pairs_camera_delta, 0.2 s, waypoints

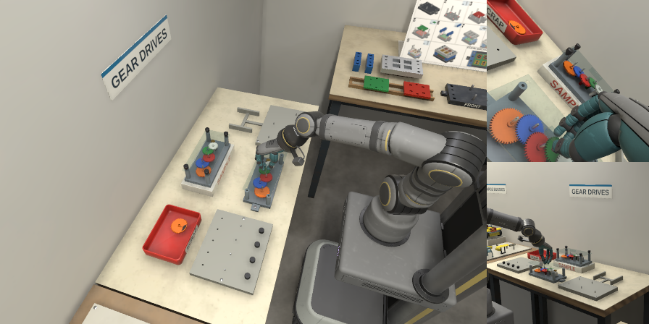R 69 14 933, 1 66 76, -95 -22 21, 1, tips 13 31 104, 20 46 105, 5 45 105. Base. Camera 791, -1 -66 -75

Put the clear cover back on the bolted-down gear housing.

position x=-1 y=+0 z=+1 rotation rx=+0.0 ry=-0.7 rz=-0.7 grip=-1 thumb thumb_x=+0 thumb_y=+12 thumb_z=-4 index index_x=-2 index_y=-5 index_z=-2 middle middle_x=+0 middle_y=-6 middle_z=-3 | base forward=+0 left=+0 turn_left=+0.0
